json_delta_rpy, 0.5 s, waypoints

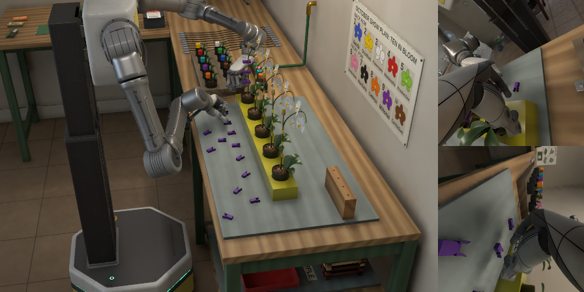R 448 10 42, 71 0 -70, 1 100 0, 13, tips 16 30 122, 18 72 124, 7 47 81, -11 43 72. L 527 150 87, 10 -18 -98, 87 50 -1, 16, tips 16 -28 123, 17 -74 124, 7 -47 80, -11 -44 71. Base. Camera 133 -1901 1163, 12 83 -54, 99 -16 -2

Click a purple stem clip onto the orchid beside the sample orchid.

{"right": {"position": {"x": 0.5, "y": -0.9, "z": -22.4}, "rotation": {"roll": 0.1, "pitch": 0.5, "yaw": 3.0}, "grip": 0.12, "thumb": {"thumb_x": -0.2, "thumb_y": -0.4, "thumb_z": 0.4}, "index": {"index_x": -0.3, "index_y": 0.1, "index_z": -0.7}, "middle": {"middle_x": -0.3, "middle_y": 0.3, "middle_z": -0.8}, "ring": {"ring_x": 0.0, "ring_y": 0.0, "ring_z": 0.2}}, "left": {"position": {"x": -0.2, "y": -0.7, "z": 0.2}, "grip": 0.15, "thumb": {"thumb_x": -0.7, "thumb_y": 0.1, "thumb_z": -0.1}, "index": {"index_x": -0.2, "index_y": 0.0, "index_z": -0.1}, "middle": {"middle_x": 0.0, "middle_y": 0.5, "middle_z": -0.5}, "ring": {"ring_x": 0.0, "ring_y": -0.1, "ring_z": 0.0}}, "base": {"forward": 0.1, "left": 0.1, "turn_left": 0.0}}
